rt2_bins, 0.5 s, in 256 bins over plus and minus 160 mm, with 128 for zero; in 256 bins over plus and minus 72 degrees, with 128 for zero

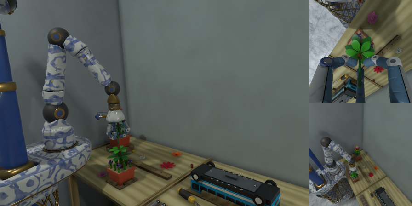R 240 -206 235, 1 0 -100, 100 -5 1, 17, tips 0 -17 132, 14 8 131, -14 8 131. Base. Camera -552 -942 599, 83 53 -18, 53 -85 -6

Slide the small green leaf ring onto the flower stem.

0 134 139 171 128 128 129 222 128 127 129 129 129 129 127 128 129 128 128 128
